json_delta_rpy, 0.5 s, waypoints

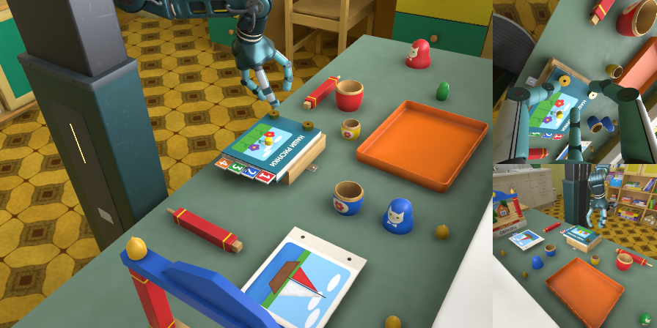R 216 -225 128, 19 -31 -93, 8 -94 33, 53, tips 0 -35 152, 30 17 153, -30 17 152. Base. Camera -545 -761 670, 60 50 -63, 60 -80 -7

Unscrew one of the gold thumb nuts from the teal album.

{"arm": {"position": {"x": 0.4, "y": -1.9, "z": -6.8}, "rotation": {"roll": -4.9, "pitch": 13.2, "yaw": 35.4}, "thumb": {"thumb_x": 0.0, "thumb_y": -0.2, "thumb_z": 0.0}, "index": {"index_x": 0.7, "index_y": 0.5, "index_z": -0.2}, "middle": {"middle_x": 0.1, "middle_y": -0.4, "middle_z": 0.1}}, "base": {"forward": -0.1, "left": 0.0, "turn_left": 0.0}}
